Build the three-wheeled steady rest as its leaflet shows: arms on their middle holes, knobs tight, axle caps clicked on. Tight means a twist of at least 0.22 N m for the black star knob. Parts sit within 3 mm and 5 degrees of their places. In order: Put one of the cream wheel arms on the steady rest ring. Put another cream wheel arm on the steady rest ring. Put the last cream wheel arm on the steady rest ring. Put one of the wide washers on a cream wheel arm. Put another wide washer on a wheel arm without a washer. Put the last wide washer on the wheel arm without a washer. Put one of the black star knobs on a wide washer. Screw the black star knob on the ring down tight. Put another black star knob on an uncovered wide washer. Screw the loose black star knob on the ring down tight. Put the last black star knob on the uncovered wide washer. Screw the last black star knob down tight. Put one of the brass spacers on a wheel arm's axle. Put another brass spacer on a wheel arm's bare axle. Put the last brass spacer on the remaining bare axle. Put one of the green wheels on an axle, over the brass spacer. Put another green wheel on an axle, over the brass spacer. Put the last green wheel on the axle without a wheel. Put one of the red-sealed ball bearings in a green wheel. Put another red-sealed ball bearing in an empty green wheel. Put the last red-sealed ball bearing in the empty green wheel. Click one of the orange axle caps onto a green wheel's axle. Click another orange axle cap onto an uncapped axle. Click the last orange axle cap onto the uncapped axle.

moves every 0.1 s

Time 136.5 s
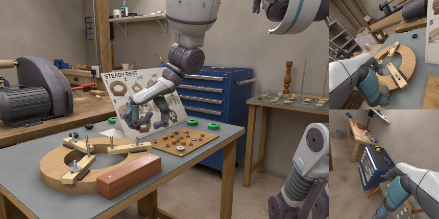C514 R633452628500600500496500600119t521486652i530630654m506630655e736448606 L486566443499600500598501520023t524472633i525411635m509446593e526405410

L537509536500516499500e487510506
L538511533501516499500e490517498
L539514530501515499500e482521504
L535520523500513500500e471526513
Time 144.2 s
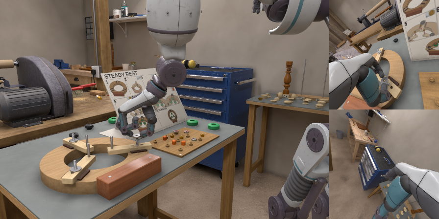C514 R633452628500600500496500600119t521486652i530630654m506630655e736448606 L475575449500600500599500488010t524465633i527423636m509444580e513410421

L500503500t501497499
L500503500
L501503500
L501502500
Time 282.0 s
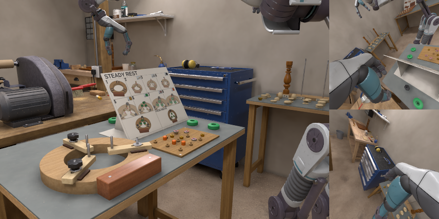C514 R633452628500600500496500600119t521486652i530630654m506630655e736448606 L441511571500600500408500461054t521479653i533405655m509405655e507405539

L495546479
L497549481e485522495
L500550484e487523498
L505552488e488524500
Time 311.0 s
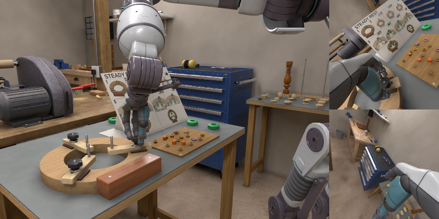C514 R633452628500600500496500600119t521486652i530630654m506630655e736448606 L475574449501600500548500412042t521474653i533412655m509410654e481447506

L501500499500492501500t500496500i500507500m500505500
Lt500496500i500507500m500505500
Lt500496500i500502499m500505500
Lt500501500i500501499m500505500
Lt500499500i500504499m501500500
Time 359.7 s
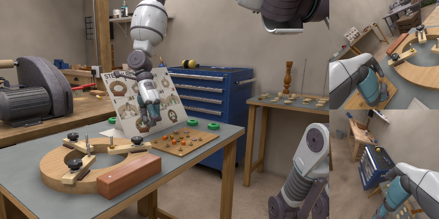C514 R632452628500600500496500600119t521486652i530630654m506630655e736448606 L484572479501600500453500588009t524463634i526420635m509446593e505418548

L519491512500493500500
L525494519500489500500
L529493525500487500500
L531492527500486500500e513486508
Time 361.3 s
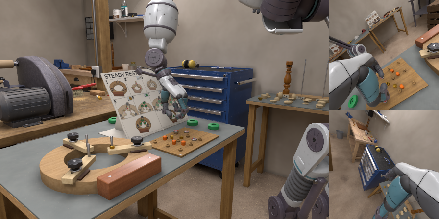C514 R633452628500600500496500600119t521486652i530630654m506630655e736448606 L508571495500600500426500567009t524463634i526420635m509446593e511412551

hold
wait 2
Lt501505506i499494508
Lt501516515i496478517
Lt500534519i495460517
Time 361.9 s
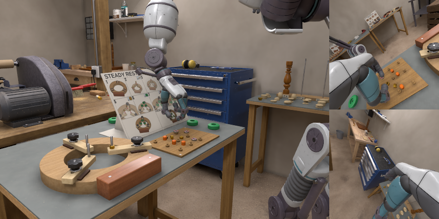C514 R633452628500600500496500600119t521486652i530630654m506630655e736448606 L507571495500600500426500567019t524469640i524412645m509446593e511412551

Lt498540513i497460508
Lt498534504i500476501
Lt498519499
Li500496499
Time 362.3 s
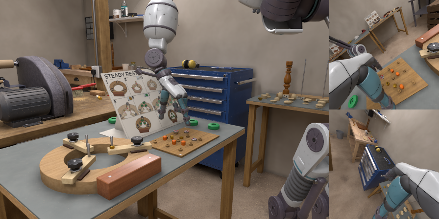C514 R633452628500600500496500600119t521486652i530630654m506630655e736448606 L507571495500600500426500567081t522511653i522373653m509446593e511412551

Lt499502499
hold
Li500499500
L500501500500499500500t500495501i500507502
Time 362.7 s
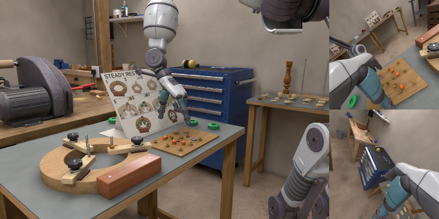C514 R633452628500600500496500600119t521486652i530630654m506630655e736448606 L507571495500600500426500567084t522513652i521370652m509446593e511412551

L499500500501494500500t500491501i500512502
L499500500502487499500t500488501i500514501
L499500499502483498500t500488500i500512500
L499500498503482498500t500489500i500510500
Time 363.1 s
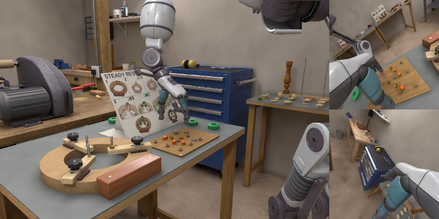C514 R633452628500600500496500600119t521486652i530630654m506630655e736448606 L507571495501600501416500555064t522501653i521386654m509446593e507411544

L499500499503482499500t500489500i500510500e487498474
L499500499503482499500t500489500i500511500
L499500499503482499500t500489500i500511500
L499499499503482499500t499488500i500511500
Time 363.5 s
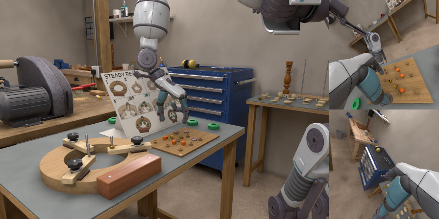C514 R633452628500600500496500600119t521486652i530630654m506630655e736448606 L507571495502600505406500534047t522489653i521397654m509446593e501410533

L500500498503482499500t499489500i500511500
L499500498503482499500t500490500i501511500
L500500498503482500500t500491500i501511500e492500477
L500500499503482500500t501491500i501506500
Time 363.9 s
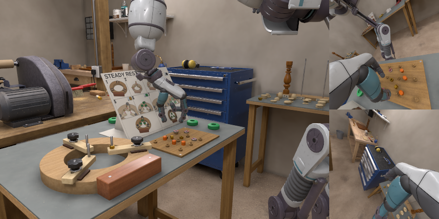C514 R633452628500600500496500600119t521486652i530630654m506630655e736448606 L507571494501600509400500508027t521476653i522411654m509446593e497410523

L500500499504482500500t500491500i500504500
L500499499504482500500t500502500i500501500
L500499498503482501500t500499499i500505499m500500498
L500500498503482501500t500499500i500501500m500499500
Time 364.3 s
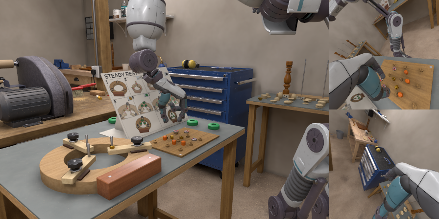C514 R633452628500600500496500600119t521486652i530630654m506630655e736448606 L507571494498599513402500481019t521470653i523416655m509446593e495409513

L500500499503482501500t500496500i500502500
L500500499503482501500i500500501m500500501e496501483
L500500499503483501500t500499500i500501500
L500500499503483502500t501496499i501505499m500501497
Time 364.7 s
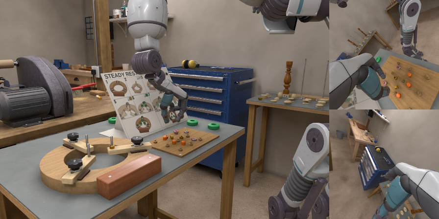C514 R633451628500600500496500600119t521486652i530630654m506630655e736448606 L507571494492598516412500453015t521467653i523418655m509446593e493409506

L500500498503482502500t500499500i500501500m499500500
L501499498503482502500t500499500i500501500m499500500
L501499499503482502500t500497500i500503500m500500498
L501500499502482502500t500500501i500498500m500500501
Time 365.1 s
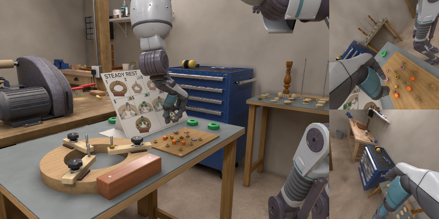C514 R633452628500600500496500600119t521486652i530630654m506630655e736448606 L507571493485598516427500432012t522466653i523420654m508446592e492409498

L501500499502482502500
L500500499502482503500
L501499500502482503500m500500501
L501499500502482503500
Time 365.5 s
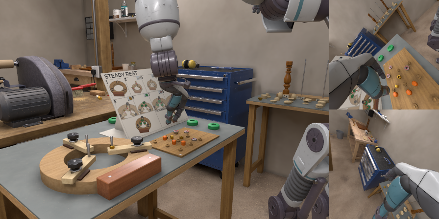C514 R633452628500600500496500600119t521486652i530630654m506630655e736448606 L507571493478597513448500415013t522466654i523418655m508446593e491409493

L501500500502482503500
L501500500502482502500
L501500500501482503500
L501500500501482503500
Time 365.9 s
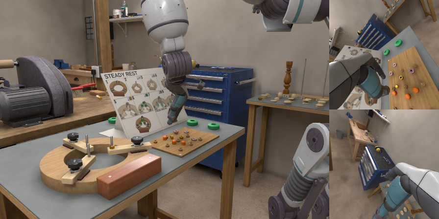C514 R633452628500600500496500600119t521486652i530630654m506630655e736448606 L507571493472596509469500405013t522466654i523418655m508446593e491410488

L501500500500483503500
L500500500500483503500
L501499500500482503500
L501500500501482504500
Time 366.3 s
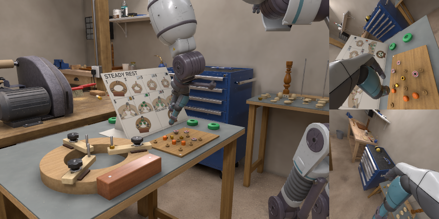C514 R633452628500600500496500600119t521486652i530630654m506630655e736448606 L507571493467594500498500400013t522466654i523418655m508446593e490412486

L502505500500488507500
L503512500499495512500
L503515500499499514500
L503516500499500514500
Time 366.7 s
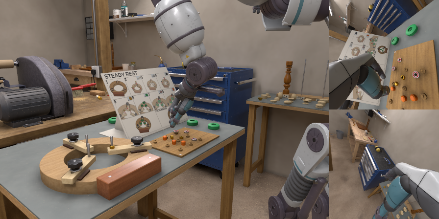C514 R633452628500600500496500600119t521486652i530630654m506630655e736448606 L507574493454589496510500400013t522466654i523418655m508446593e485423484

L503515500498501513500
L503514500498501513500
L503512501499500511500
L502510501499500509500
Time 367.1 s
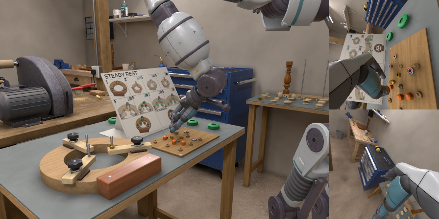C514 R633452628500600500496500600119t521486652i530630654m506630655e736448606 L507580493439579494509500400013t522466654i523418655m508446593e481439482

L501507501499500506500
L501504500500500504500
L501502500
L501501500500500501500
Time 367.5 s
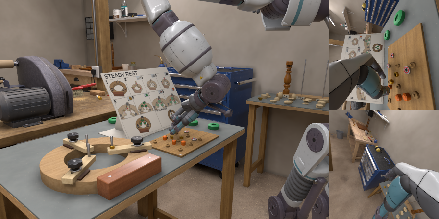C514 R632452628500600500496500600119t521486652i530630654m506630655e736448606 L508582493434575494509500400013t522466654i523418655m508446593e480446481

hold
hold
L500502500
L501503500
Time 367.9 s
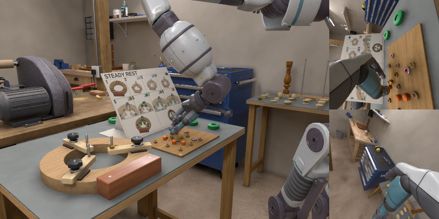C514 R633452628500600500496500600119t521486652i530630654m506630655e736448606 L508582493434575494509500400013t522466654i523418655m508446593e480447481

L501506500
L501509500
L500511500
L500510501
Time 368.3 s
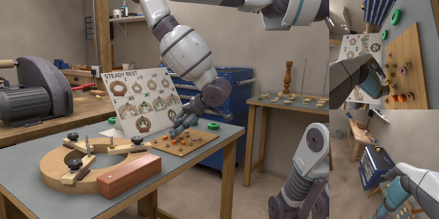C514 R633452628500600500496500600119t521486652i530630654m506630655e736448606 L508585493434575494509500400013t522466654i523418655m508446593e479451481

L500507501
L500505500
L500504500
hold
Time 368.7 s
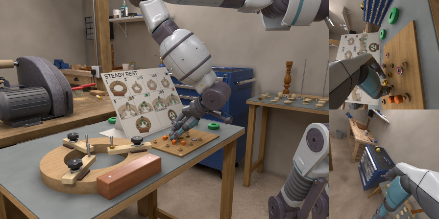C514 R633452628500600500496500600119t521486652i530630654m506630655e736448606 L508588493434575494509500400013t522466654i523418655m508446593e479453481

hold
Lt500497500
Lt500494500i500503501
Lt500494500
Lt500494499i500504500
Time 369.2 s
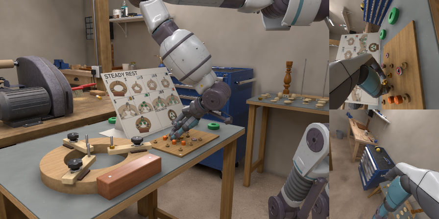C514 R633452628500600500496500600119t521486652i530630654m506630655e736448606 L508588493434575494509500400009t522462654i523419655m508446593e479453481

Lt500494500i501507500
Li501507500
Lt500496500i501507500
L500501499i501504499
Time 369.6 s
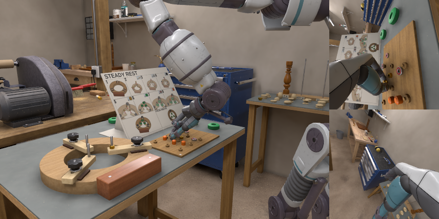C514 R633452628500600500496500600119t521486652i530630654m506630655e736448606 L508588493434575494509500400001t522456654i523423656m508446593e479453481

Lt500496499i501507498m500500499
Lt500494498i501509497m500501496
hold
Lt501493498m500500496
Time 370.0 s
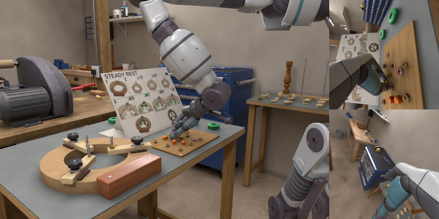C514 R633452628500600500496500600119t521486652i530630654m506630655e736448606 L508588493434575494509500400000t521456653i524425655m508446590e479453481

Li501508498m500500496
Lm500500496
Lm500500496
L499500500500500499500m500500496
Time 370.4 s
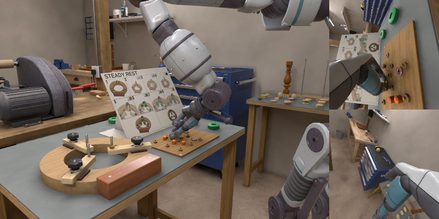C514 R633452628500600500496500600119t521486652i530630654m506630655e736448606 L508588493434575494509500400000t521456653i524425655m508446586e479453481

L498493500500500494500
L498486500501500489500t502494498i501507498m500499497
L497487500502500486500t502495499i501506499m500499499
L497493499502500484500i501505499
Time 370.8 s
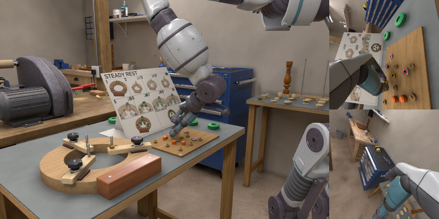C514 R632452628500600500496500600119t521486652i530630654m506630655e736448606 L508584493444583495509500400000t522456653i524426655m508445582e481441482

L496497499502500482500m500500501
L495499500502500482500t501493498i501506498
L494499500501500482500t501492498i501507498
L495499500502500482500m500500499
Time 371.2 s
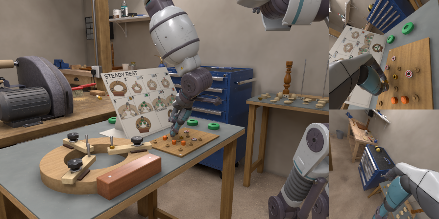C514 R633452628500600500496500600119t521486652i530630654m506630655e736448606 L507584493466594497509500400000t522456654i524426655m508445583e484428484

L495499500502500482500
L496499499502500483500t501493498
L495499500502500483500
L496500500502500482500t501494498i501506498
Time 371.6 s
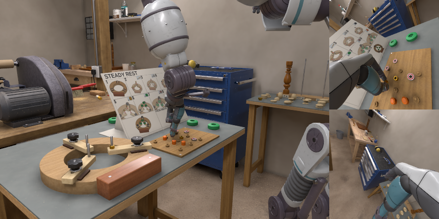C514 R633452628500600500496500600119t521486652i530630654m506630655e736448606 L506584493491600499509500400000t522456654i524426656m508445582e486422484

L495500500502500482500t501495498
L495501499502500483500i500505499m500500501
L495501500502500483500m500500502
L496501500502500483500
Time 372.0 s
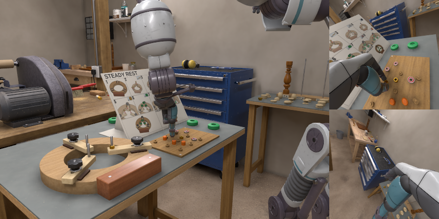C514 R633452628500600500496500600119t521486652i530630654m506630655e736448606 L505584493516599502509500400001t522456653i524425656m508445583e486422485

L496501500502500483500t501494499
L497502500502500483500t501495499
L497502500501500482500m500500501
L496502500501500482500
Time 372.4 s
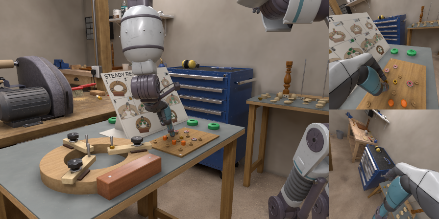C514 R633452628500600500496500600119t521486652i530630654m506630655e736448606 L505584492540592503509500400001t522456653i524425656m508445584e484427487

L496503500502500483500m500500501
L497503499502500484500
L498505500501500488500
L499507500501500492500
